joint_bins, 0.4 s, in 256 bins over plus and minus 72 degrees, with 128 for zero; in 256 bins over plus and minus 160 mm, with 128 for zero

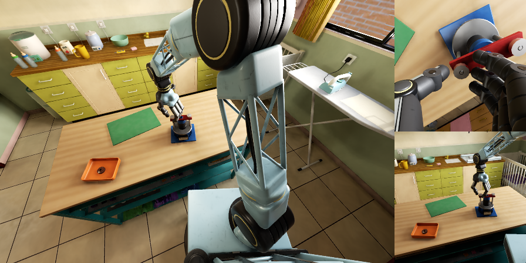R joints -30 25 4 103 -4 55 148, 595 329 191, -2 -5 -100, -38 -92 6, 36, tips 0 -31 176, 30 28 178, 0 29 178, -30 28 178. Torso joints 521. Camera 15 201 784, 61 -2 -79, -4 -100 0

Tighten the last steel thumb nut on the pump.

131 122 129 129 132 127 123 98 128 118 128 128 138 128 128 137 128 128 139 128 128
